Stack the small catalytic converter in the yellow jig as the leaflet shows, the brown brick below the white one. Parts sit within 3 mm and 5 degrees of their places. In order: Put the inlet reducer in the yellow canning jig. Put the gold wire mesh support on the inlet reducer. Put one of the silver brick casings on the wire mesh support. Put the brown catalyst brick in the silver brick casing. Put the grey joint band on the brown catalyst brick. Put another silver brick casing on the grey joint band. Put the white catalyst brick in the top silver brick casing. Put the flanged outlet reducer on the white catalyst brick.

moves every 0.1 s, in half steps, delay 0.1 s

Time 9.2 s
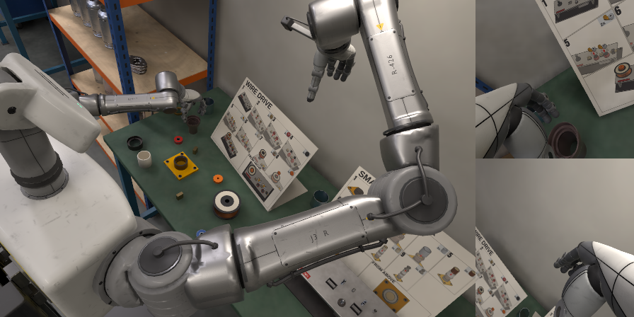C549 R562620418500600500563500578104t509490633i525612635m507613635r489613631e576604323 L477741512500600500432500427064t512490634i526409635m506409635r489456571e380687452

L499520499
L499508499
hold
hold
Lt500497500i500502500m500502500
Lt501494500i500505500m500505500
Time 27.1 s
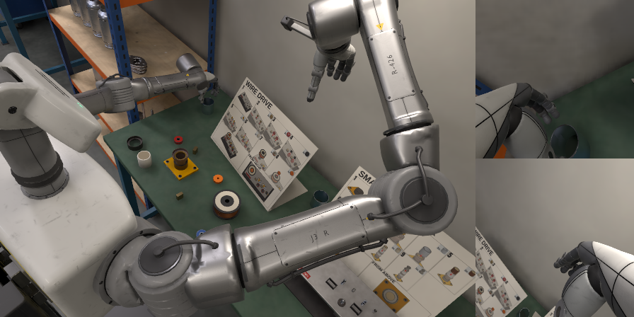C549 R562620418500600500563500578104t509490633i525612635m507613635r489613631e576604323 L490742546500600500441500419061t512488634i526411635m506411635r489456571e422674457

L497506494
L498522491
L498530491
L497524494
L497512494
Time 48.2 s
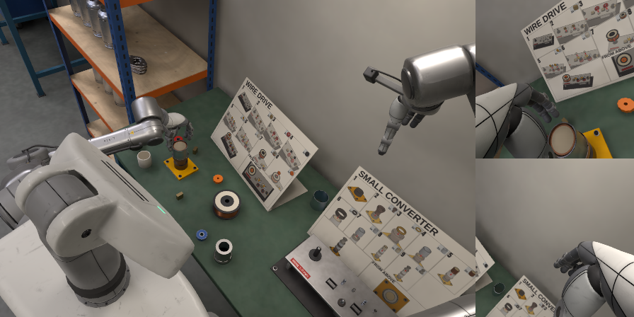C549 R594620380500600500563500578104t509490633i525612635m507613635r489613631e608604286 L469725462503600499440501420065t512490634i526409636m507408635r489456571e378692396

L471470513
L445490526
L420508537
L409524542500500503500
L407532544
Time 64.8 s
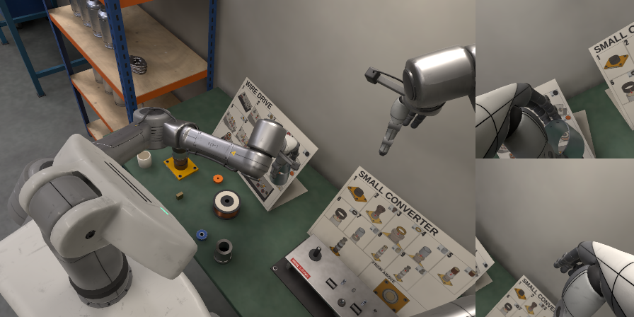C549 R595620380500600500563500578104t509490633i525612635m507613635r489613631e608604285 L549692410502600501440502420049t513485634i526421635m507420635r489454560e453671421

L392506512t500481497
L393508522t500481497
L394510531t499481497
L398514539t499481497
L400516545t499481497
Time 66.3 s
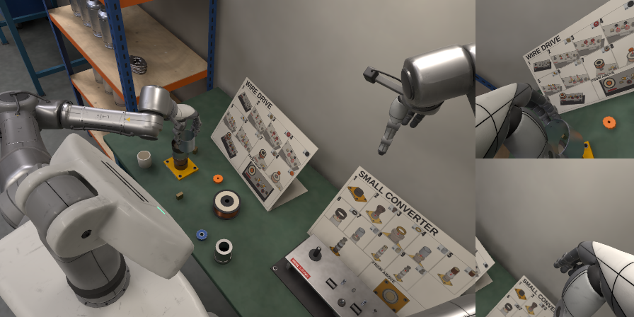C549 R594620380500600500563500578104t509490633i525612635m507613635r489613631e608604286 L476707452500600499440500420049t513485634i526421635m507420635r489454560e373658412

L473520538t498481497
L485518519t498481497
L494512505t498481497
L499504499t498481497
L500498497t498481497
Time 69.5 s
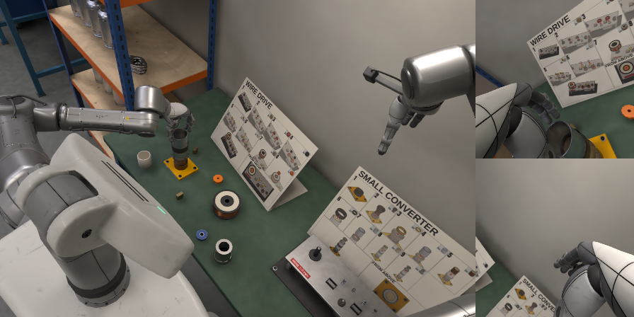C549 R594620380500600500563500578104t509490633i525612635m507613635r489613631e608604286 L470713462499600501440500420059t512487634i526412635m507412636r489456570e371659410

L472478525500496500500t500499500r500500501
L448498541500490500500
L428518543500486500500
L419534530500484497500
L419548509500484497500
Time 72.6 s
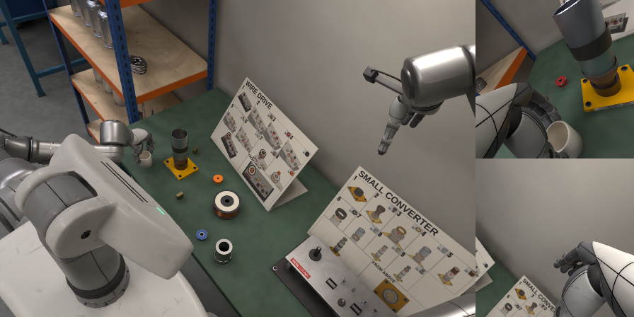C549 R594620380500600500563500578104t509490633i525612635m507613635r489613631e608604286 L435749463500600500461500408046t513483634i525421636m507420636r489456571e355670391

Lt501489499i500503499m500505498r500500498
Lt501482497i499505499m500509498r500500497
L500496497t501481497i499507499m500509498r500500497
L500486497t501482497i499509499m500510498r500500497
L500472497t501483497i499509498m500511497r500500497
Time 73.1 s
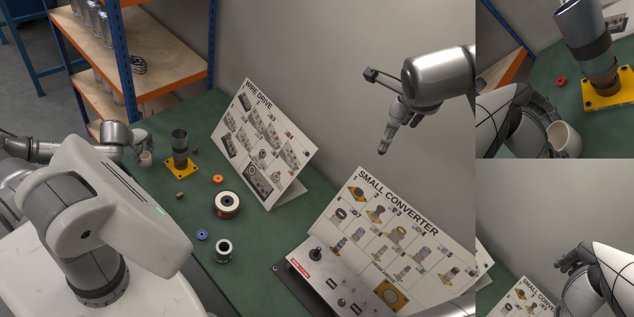C549 R594620380500600500563500578104t509490633i525612635m507613635r489613631e608604286 L435748463500600500461500408044t514480634i525421636m507420635r489456568e355670391

L500448497t501483497r500500497
L500426497t501482497r500500497
L504410496t501482497r500499497
L509400495t501482497r500499497
L517396498t501482497i499508499r500499497e500416524
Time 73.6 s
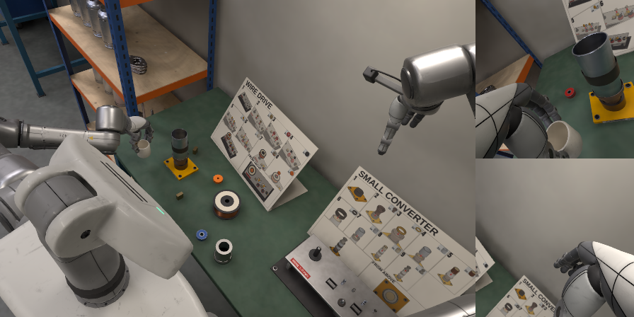C549 R594620380500600500563500578104t509490633i525612635m507613635r489613631e608604286 L435731463500600501461500408044t513481634i525421635m507420635r489456563e352659393

L526398498t501482497r500499498
L538402498t501482497
L550408495499500499500t501482497r500498499
L563418495t501482496
L574430495t501482496
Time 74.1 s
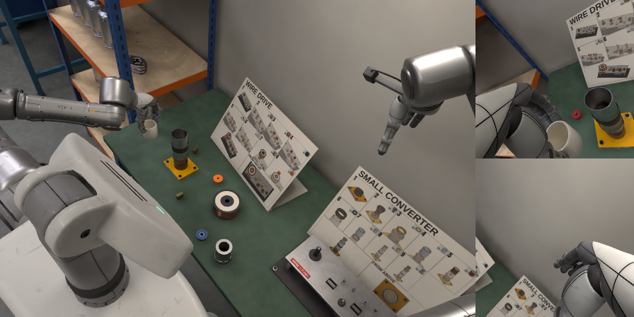C549 R594620380500600500563500578104t509490633i525612635m507613635r489613631e608604286 L447704463500600500461500408044t513481634i526421635m507420635r489453560e356641401

L585450496t501482496
L588470496t501482497
L575496497t501482497
L555514496t501482497
L530518494t501482497
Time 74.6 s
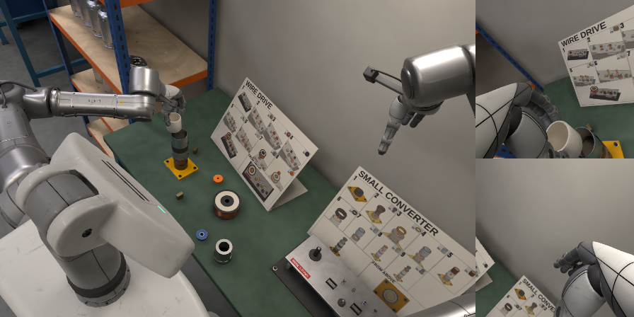C549 R594620380500600500563500578104t509490633i525612635m507613635r489613631e608604286 L468699462500600500461500408044t513481634i526421635m507421635r489453560e372653412

L510516496t501482497
L502510496t501482497
L499502496t501482497
Lt501482497
Lt501482497
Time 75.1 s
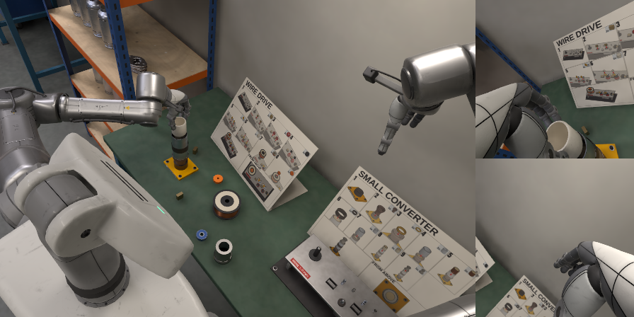C549 R594620380500600500563500578104t509490633i525612635m507613635r489613631e608604286 L469701462500600500461500408044t513481634i526421635m507421635r489453560e373656412

Lt501482497
L500502497t501482497
L499508496t501482497
L499514496t501482497
L500516497t501482497
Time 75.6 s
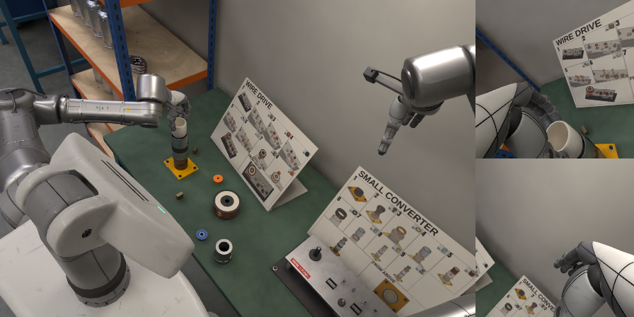C549 R594620380500600500563500578104t509490633i525612635m507613635r489613631e608604286 L469703462500600500461500408044t513481634i526421635m507421635r489453560e373657412

L500522497t501482497
L500526497t501482497
L500530497t501482497
L500528497t501482497
L500520497t501482497m500509498
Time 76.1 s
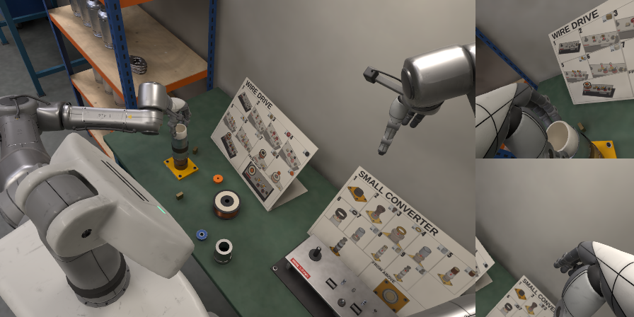C549 R594620380500600500563500578104t509490633i525612635m507613635r489613631e608604286 L469711462500600500461500408044t513481634i526421635m507421635r489453560e373662411

L497514497t501482497
Lt501482497
L500500497t501482497
Lt501482497
Lt501482497m500510497
Lt501486498i499506499m500507498
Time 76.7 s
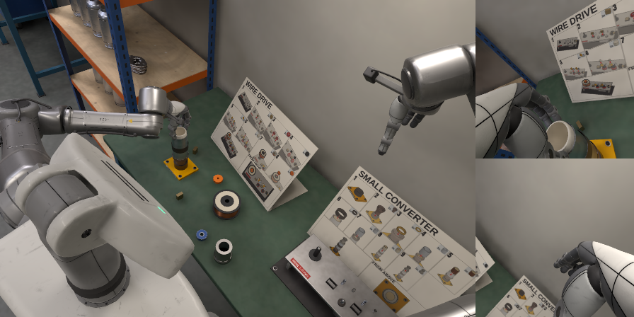C549 R594620380500600500563500578104t509490633i525612635m507613635r489613631e608604286 L469713462500600500461500408044t513481634i526421635m507421636r489453560e373663410

Lt500495500i500502500m500503500
Lt500501500i500499500m500499500
hold
Li500499500m500499500
Lt500501500i500499500m500499500
Lt500502500i500497500m500497500
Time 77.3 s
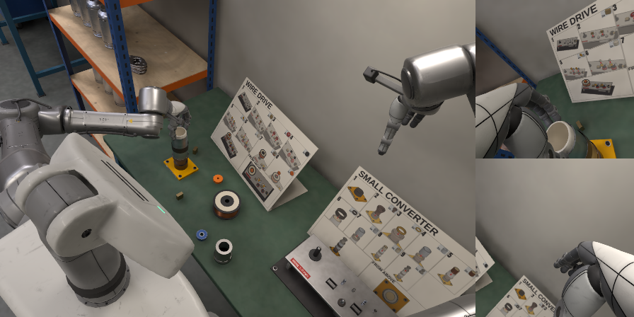C549 R594620380500600500563500578104t509490633i525612635m507613635r489613631e608604286 L469713462500600500461500408048t513483634i526419636m507419636r489453560e373663410

Lt499505500i500493500m500494500r500501503
Lt500503500i500494500r500503506
Lt500501500i500497500r500503507
L500496497t500499500r500502507
L500482497r500501505
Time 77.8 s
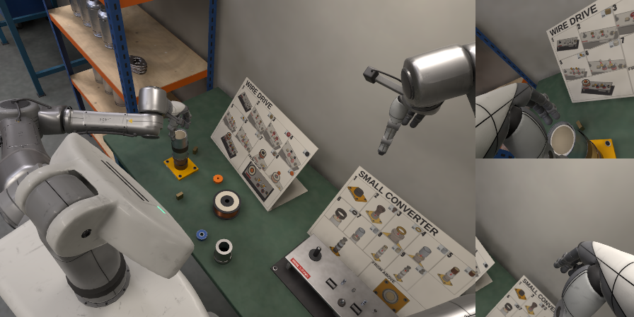C549 R594620380500600500563500578104t509490633i525612635m507613635r489613631e608604286 L469713462500600500461500408057t513486634i526413636m507413636r489456568e373663410

L502466496t500499500
L512466486
L527474476500502500500r500500501e522498515
L543490461500512500500e528508516
L553502452500524500500m500501500
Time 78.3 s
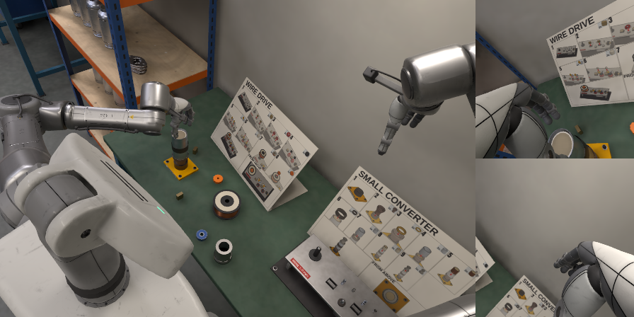C549 R594620380500600500563500578104t509490633i525612635m507613635r489613631e608604286 L473707459501600500459500409056t513485634i526413636m507413636r489457571e375661412

L551508449500532500500
L542510454500536500500
L535512455500536500500
L530512459499536499500
L527510462499534499500
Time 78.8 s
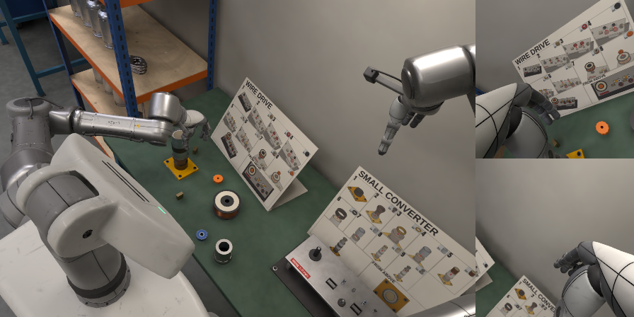C549 R594620380500600500563500578104t509490633i525612635m507613635r489613631e608604286 L486711446500600500431500428056t513485634i526413636m507414636r489457571e380664414

L526510463500534500500
L525508462500536500500
L523508463499536499500
L519510464499536499500
L519510464499536499500
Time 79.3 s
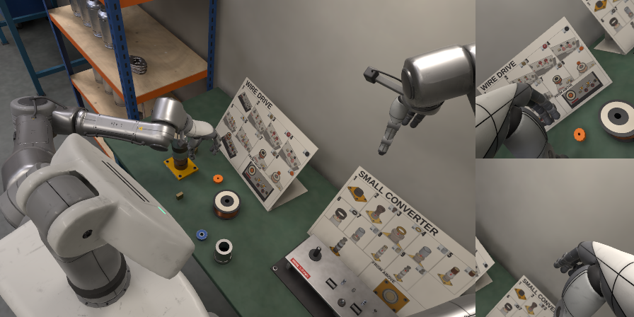C549 R594620380500600500563500578104t509490633i525612635m507613635r489613631e608604286 L493713437500600500412500452056t513485634i526413636m507414636r489457571e381664415

L517508465499536499500
L517508465500536500500
L517510465500534500500
L517510465499534499500
L514510465499536499500
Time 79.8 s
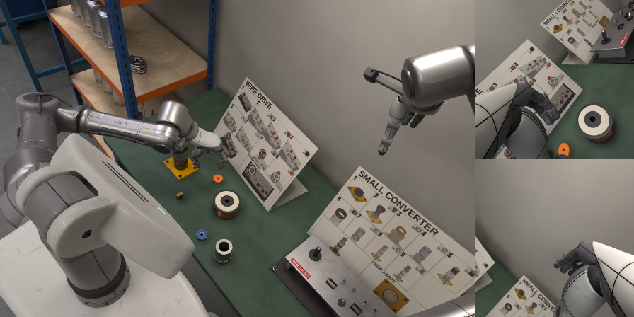C549 R594620380500600500563500578104t509490633i525612635m507613635r489613631e608604286 L498717427500600500401500487056t513485634i526413636m507414636r489457571e385662418

L514508465500536500500
L513508464500536500500
L513508464499534499500
L515510462499534499500
L515510463500536500500
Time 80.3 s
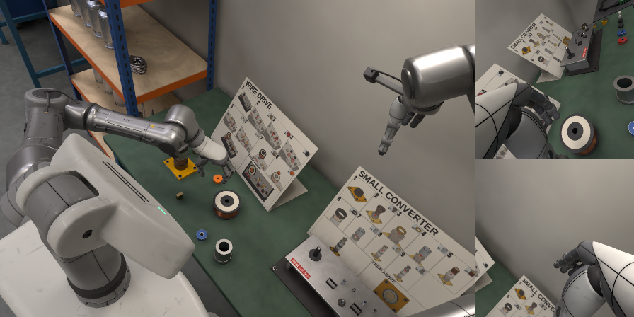C549 R594620380500600500563500578104t509490633i525612635m507613635r489613631e608604286 L502720418501600500402501521056t513485634i526413636m507414636r489457571e390661420

L512510462499536501500
L510510461499534501500
L512510460500536500500e536500513
L512510460500536500500e539500513
L511512458500534500500
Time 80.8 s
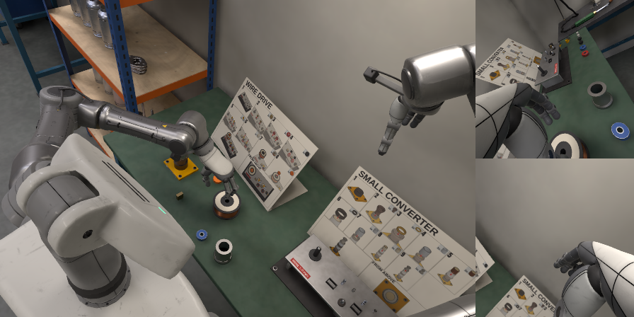C549 R594620380500600500563500578104t509490633i525612635m507613635r489613631e608604286 L506724408500600500415500553056t513485634i526413636m507414636r489457571e399661424

L512512457500534500500
L512512454499536501500
L511514450499536501500
L510518445500534500500
L511518441500534500500
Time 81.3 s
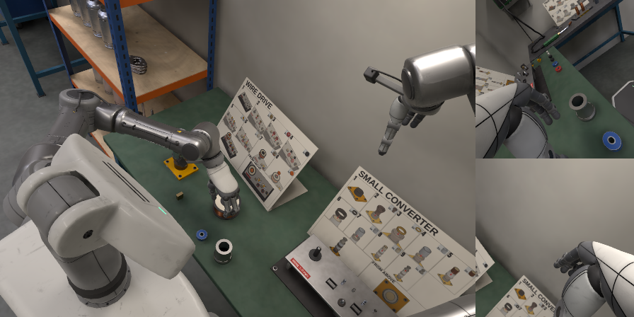C549 R594620380500600500563500578104t509490633i525612635m507613635r489613631e608604286 L509728395500600500437500578056t513485634i526413636m507414636r489457571e409665425

L512524430500530500500
L514528420500522500500
L511532420
L509532427500504500500
L504528445
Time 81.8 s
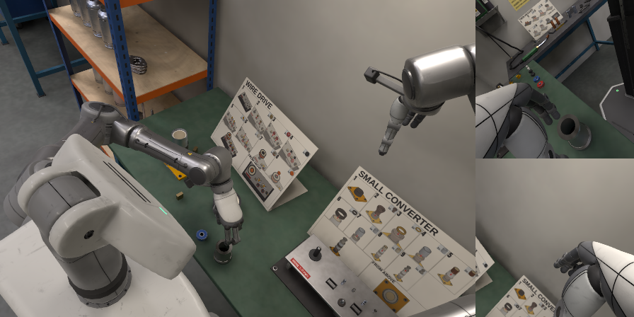C549 R594620380500600500563500578104t509490633i525612635m507613635r489613631e608604286 L512735377500600500451500587056t513485634i526413636m507414636r489457571e418672423

L500520467
L499512484
hold
hold
hold
hold
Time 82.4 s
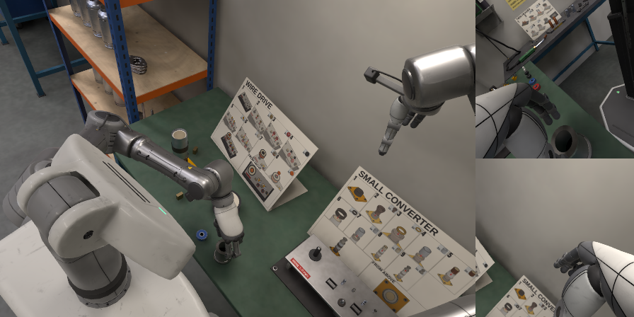C549 R594620380500600500563500578104t509490633i525612635m507613635r489613631e608604286 L513739371500600500452500588056t513485634i526413636m507414636r489457571e421678421

hold
L497498500
hold
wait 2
L497514497
L499526496
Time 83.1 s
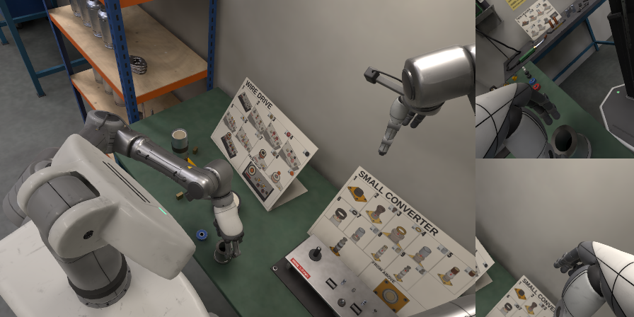C549 R594620380500600500563500578104t509490633i525612635m507613635r489613631e608604286 L513741371500600500452500587056t513485634i526413636m507414636r489457571e421679421

L500524497
L499518499
hold
L499502499
hold
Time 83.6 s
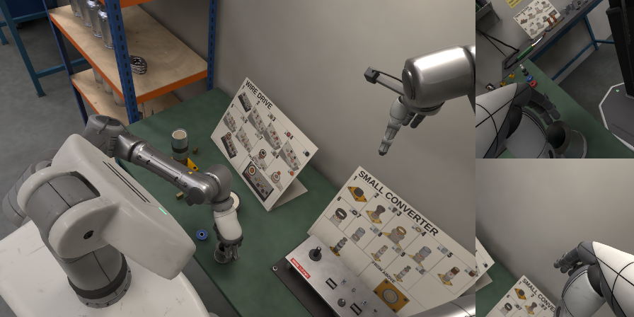C549 R594620380500600500563500578104t509490633i525612635m507613635r489613631e608604286 L513745371500600500452500587056t513485634i526413636m507414636r489457571e421681419

hold
Lt500498500i500502500m500503499
Lt501495500i500505500m500506499
Li500505500
Lt500501500i500506500m500505500
Lt500501500i500506500m500499500
Lt500501500i500506500m500499500
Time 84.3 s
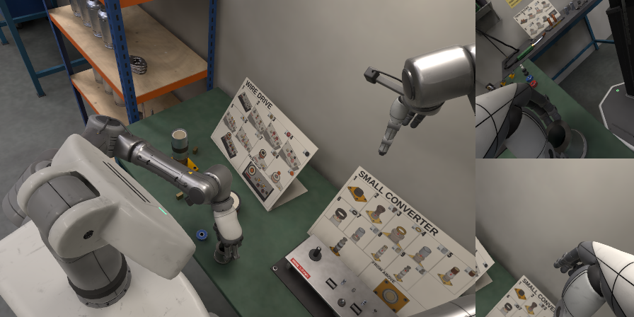C549 R594620380500600500563500578104t509490633i525612635m507613635r489613631e608604286 L513745371500600500452500587048t513484634i526420636m507419635r489457571e421681419

Lt500498500i500501500m500501500
L499498499t501490499i499503499m500505499r500500499
Lt501484498i499506499m500508499r500500497
Lt501481497i499509498m500508498
L499496499t501482497r500500497
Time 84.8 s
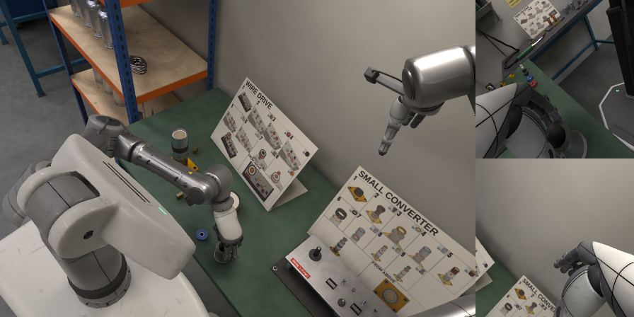C549 R594620380500600500563500578104t509490633i525612635m507613635r489613631e608604286 L513745371500600500452500587045t513482634i526421636m507420635r489457569e421681419

L499486499t501481497i499511498m499509498r500500497
L497472500t501481497r500500497
L492452510t501481497r500500497
L486434526t501481497i498510498r500499497
L476426548500498500500t501481497r500499497
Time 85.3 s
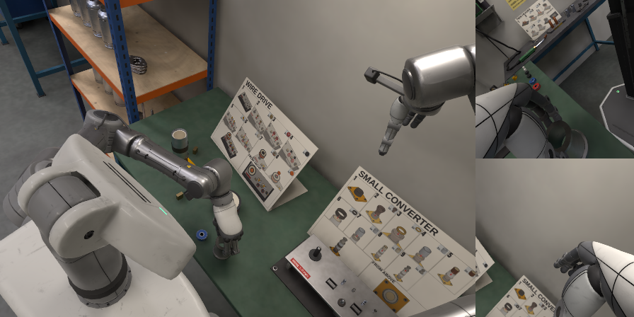C549 R595620380500600500563500578104t509490633i525612635m507613635r489613631e608604286 L512738373500600500451500587044t513482634i526422636m506421635r489457565e420678421

L468426564t501481497r500499497
L464432573499498501500t501481497r500499498
L462438577499496501500t501481497
L461442582t501481497r500499499
L461444582500496500500t501481497r500499499
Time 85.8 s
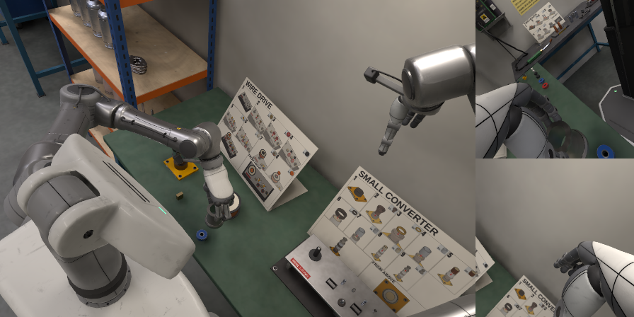C549 R594620380500600500563500578104t509490633i525612635m507613635r489613631e608604286 L502718394500600500449500586044t513482634i526422636m506421635r489455561e406657427

L461446582t501481497r499498499
L459448583500496503500t501481497
L460450584500496503500t500481497
L459452586501496501500t500481497e477454499
L457454587501496501500t500481497
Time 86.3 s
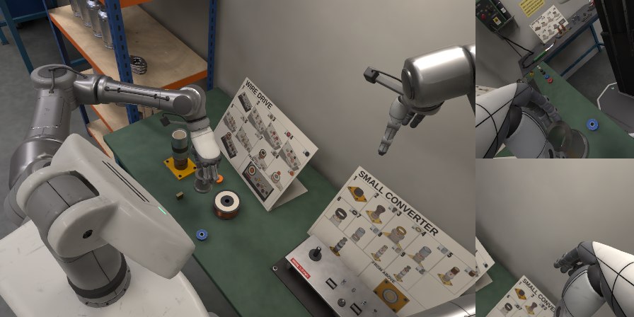C549 R594620380500600500563500578104t509490633i525612635m507613635r489613631e608604286 L491705417501600500446500584044t513482634i526422636m506421635r488453560e395644426

L458454584501494501500t500481497
L456456586t500481497
L455460587501496501500t500481497
L455464587t500481497
L455468587501498501500t500481497
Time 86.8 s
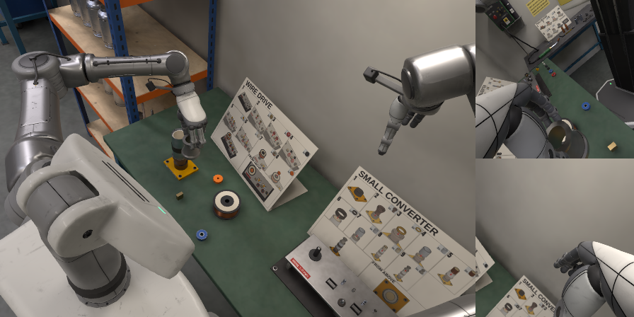C549 R594620380500600500563500578104t509490633i525612635m507613635r489613631e608604286 L480695439501600500443500582044t513482634i526422636m506421635r488453560e390638425

L453478585t500481497m501509498
L456492580t500481497e521500508
L467510562t500481497e525504510
L478526539t499481497m500509497
L489530518t499481497
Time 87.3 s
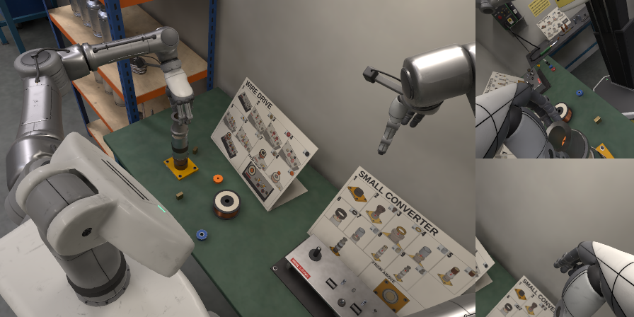C549 R594620380500600500563500578104t509490633i525612635m507613635r489613631e608604286 L469694460501600500442501582045t513482634i526422636m507421636r488453560e393637426

L496522504t499481497
L500510497t499481496
Lt499480496
Lt499480496
Lt499481497
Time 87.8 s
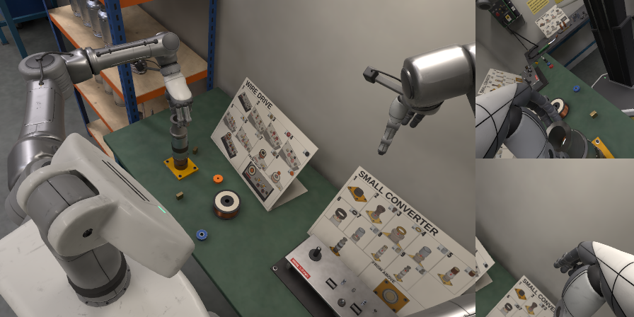C549 R594620380500600500563500578104t509490633i525612635m507613635r489613631e608604286 L469698461500600500442500582044t513482634i526422636m507421635r488453560e393639426

Lt499481497
Lt499481497
L500496494t499481496
L502496493t499481496i499509498
Lt499481496
Lt499481497
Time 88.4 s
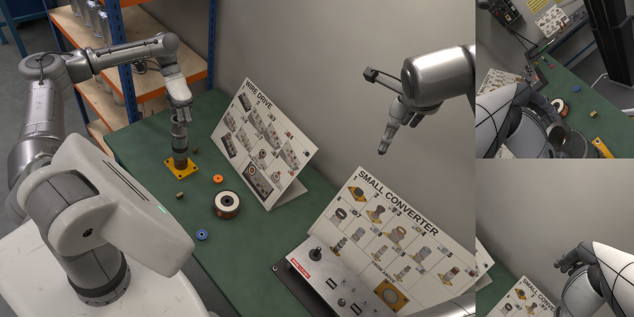C549 R594620380500600500563500578104t509490633i525612635m507613635r489613631e608604286 L469698461500600500442500582044t513482634i526422636m507421635r488453560e393639426

Lt499481497
Lt499481497
L500498497499500499500t499481497
L500502497500500497500t499481497
L500506497502500496500t499481497
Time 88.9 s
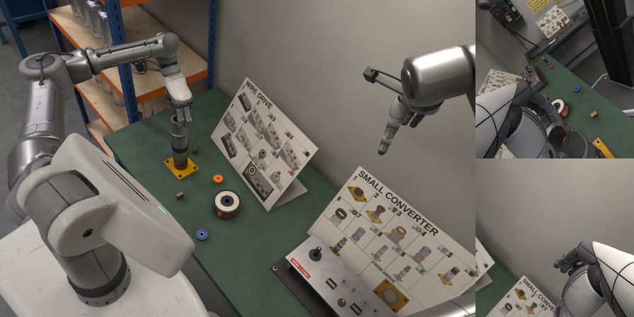C549 R594620380500600500563500578104t509490633i525612635m507613635r489613631e608604286 L469698461501600500442501582044t513483634i526423636m507421635r488453560e393639426

L499510496t499481497
L499512496t499480497
L499512496t499480497
L502506496t499481496
L502500496t499481496
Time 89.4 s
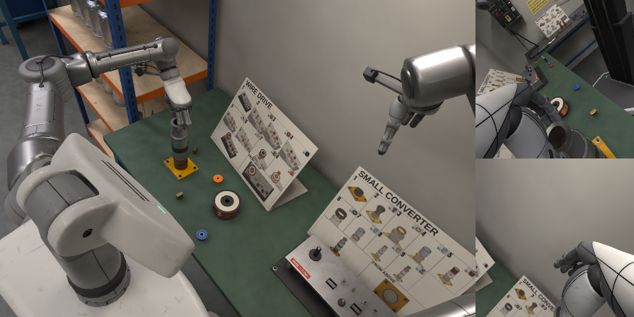C549 R594620380500600500563500578104t509490633i525612635m507613635r489613631e608604286 L469702461502600500442501582044t513483634i526423636m507421635r488453560e393641425

Lt499481496
Lt499481497
Lt499481497
L500498497t499490499i499505499m500504499
Lt500500499i500500501m500501500
Lt500501500i500499500m500499500
hold
Lt500500501i500499499m500499500
Lt500501500i500499500m500499500
Lt499504500i500495500m500495500
Li500496500m500496500
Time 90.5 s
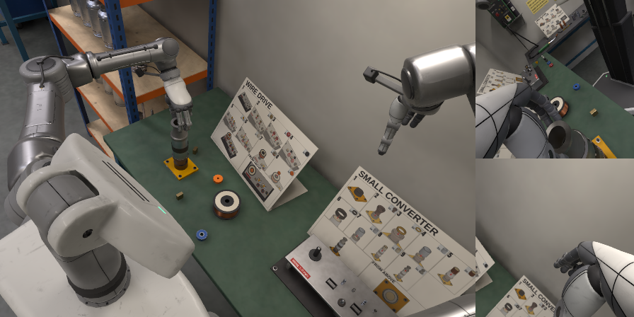C549 R594620380500600500563500578104t509490633i525612635m507613635r489613631e608604286 L469702461502600500442501582050t513485634i526420636m507419636r488453560e393641426

Lt500501500i500496500m500496500r500502503
Lt500498500i500497500r501503507
L499488496t501496500i499498500r501503507
L499474496r500501507
L499452493
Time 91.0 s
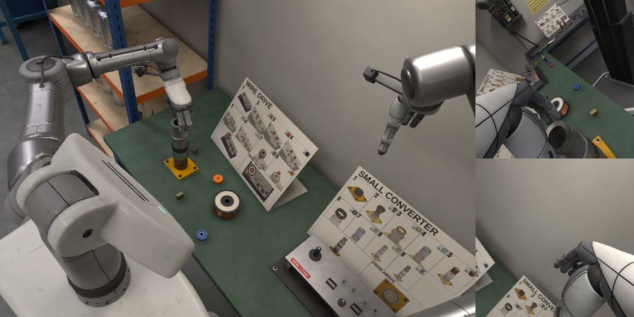C549 R594620380500600500563500578104t509490633i525612635m507613635r489613631e608604286 L469701461502600500442501582056t513486634i526415636m507414636r489456566e393641425

L498432486r500500503
L491428473
L487440455
L485458451e472470487
L488476460
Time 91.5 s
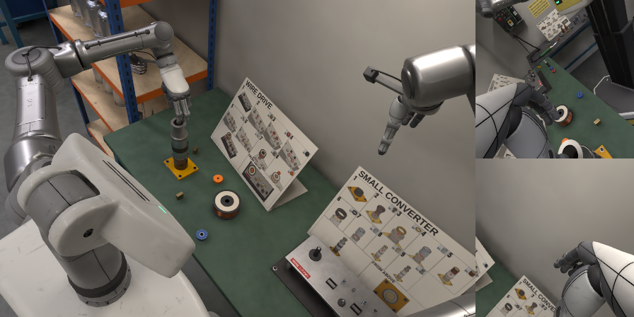C549 R594620380500600500563500578104t509490633i525612635m507613635r489613631e608604286 L467685455502600501442500582054t513484634i525414636m507414636r489456571e386631423

L493488474
L498496489
hold
hold
L499498496
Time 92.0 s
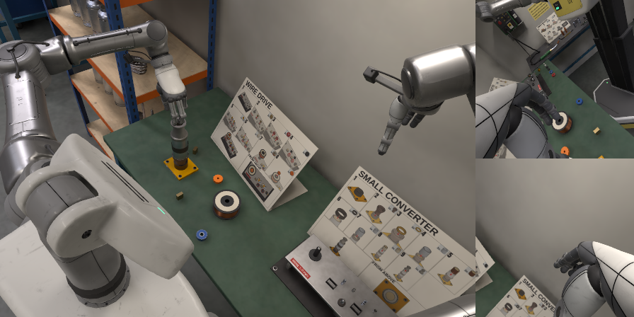C549 R594620380500600500563500578104t509490633i525612635m507613635r489613631e608604286 L466683451502600501442501582054t513484634i525414636m507414636r489456571e383630421

hold
hold
L499498496
L499498496
hold
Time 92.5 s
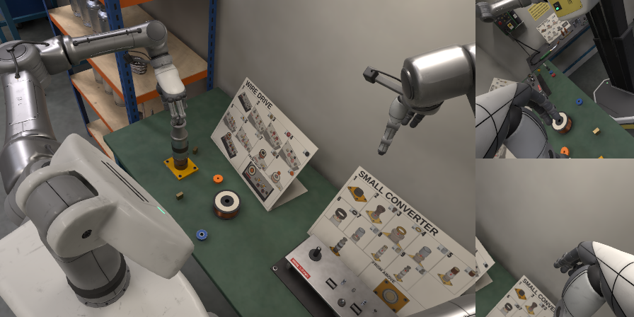C549 R594620380500600500563500578104t509490633i525612635m507613635r489613631e608604286 L465683450502600500442501582054t513484634i525414636m507414636r489456571e383630421

hold
hold
hold
hold
hold
